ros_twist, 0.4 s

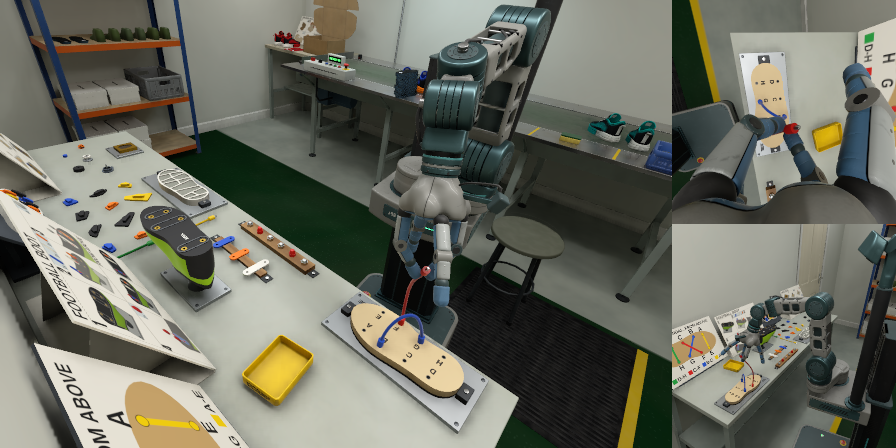R 516 184 224, 26 16 -95, 54 -84 0, 3, tips 0 -10 159, 103 0 153, 0 12 159, -104 0 153. Base. Camera 982 288 609, -70 -43 -57, -56 82 7

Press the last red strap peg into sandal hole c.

twist: {linear: {x: 0.115, y: 0.058, z: -0.106}, angular: {x: -0.25, y: 0.32, z: 0.28}}
gripper: {position: 0.000}
thumb: {thumb_x: 0.000, thumb_y: 0.010, thumb_z: -0.007}
index: {index_x: -0.005, index_y: 0.000, index_z: 0.003}
middle: {middle_x: 0.000, middle_y: -0.018, middle_z: -0.015}
ring: {ring_x: 0.009, ring_y: 0.000, ring_z: 0.005}
cmd_vel: {linear: {x: 0.000, y: 0.000}, angular: {z: 0.000}}
